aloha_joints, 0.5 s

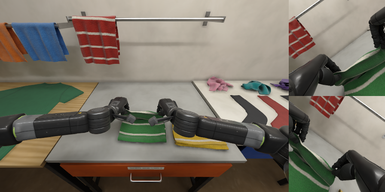R joints 81 42 -81 123 19 -74 80, 539 -82 279, 42 13 -90, 89 11 44, 0, tips 17 39 126, 24 52 126, 3 47 126, -12 47 122, -27 49 109. L joints 93 45 -95 122 21 -66 88, 552 97 279, 43 -13 -90, -89 12 -44, 1, tips 14 -37 125, 21 -54 127, 4 -53 126, -12 -47 121, -27 -49 109. Torso joints 211. Base. Head 0 30. Camera 147 0 680, 80 0 -60, 0 -100 0
[1.631, 0.781, -1.660, 2.126, 0.359, -1.156, 1.534, 0.01, 0.014, -0.037, 0.125, 0.021, -0.054, 0.127, 0.004, -0.053, 0.126, -0.012, -0.047, 0.121, -0.027, -0.049, 0.109, 1.412, 0.729, -1.412, 2.154, 0.328, -1.296, 1.397, 0.00, 0.017, 0.039, 0.126, 0.024, 0.052, 0.126, 0.003, 0.047, 0.126, -0.012, 0.047, 0.122, -0.027, 0.049, 0.109, 0.211, 0.000, 0.000, 0.000, 0.001, 0.520]

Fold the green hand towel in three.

[1.471, 0.815, -1.742, 2.277, -0.033, -1.278, 1.678, 0.00, 0.017, -0.059, 0.117, 0.020, -0.040, 0.122, 0.004, -0.045, 0.122, -0.012, -0.047, 0.121, -0.027, -0.049, 0.109, 1.258, 0.757, -1.523, 2.319, -0.053, -1.392, 1.517, 0.00, 0.017, 0.062, 0.116, 0.020, 0.037, 0.120, 0.004, 0.041, 0.122, -0.012, 0.047, 0.122, -0.027, 0.049, 0.109, 0.212, 0.000, 0.000, 0.000, 0.001, 0.520]
